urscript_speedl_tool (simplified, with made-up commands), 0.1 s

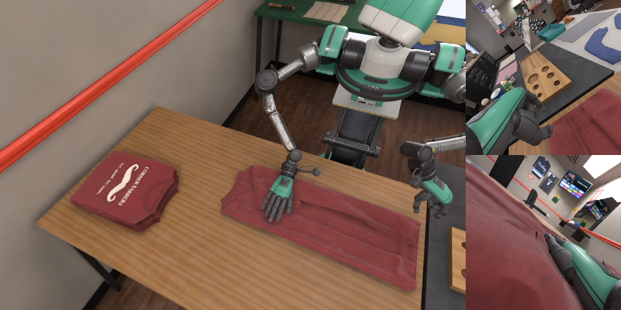R 156 998 605, -19 89 -41, -38 -45 -81, 29, tips 52 105 74, 27 144 97, 4 153 102, -18 145 98, -40 122 85. L 574 806 474, -4 99 -11, -86 2 50, 16, tips 15 -25 124, 15 -69 125, 6 -44 74, -10 -40 66, -21 -39 60. Base. Camera 1746, -2 74 67, 100 3 0

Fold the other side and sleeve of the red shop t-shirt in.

right: speedl(in_tool([0.000, 0.000, 0.000, 0.00, 0.00, 0.00]), a=5)
right: rq_move(178)
right: set_thumb([0.000, 0.000, 0.000])
right: set_index([0.000, 0.000, 0.000])
right: set_middle([0.000, 0.000, 0.000])
right: set_ring([0.000, 0.010, -0.010])
right: set_little([0.000, 0.000, 0.000])
left: speedl(in_tool([-0.090, 0.049, -0.030, 0.00, -0.09, 0.01]), a=5)
left: rq_move(211)
left: set_thumb([0.000, 0.000, 0.000])
left: set_index([0.000, 0.000, 0.000])
left: set_middle([0.000, 0.000, 0.000])
left: set_ring([0.000, 0.000, 0.000])
left: set_little([0.000, 0.000, 0.000])
set_base([0.000, 0.000, 0.00])
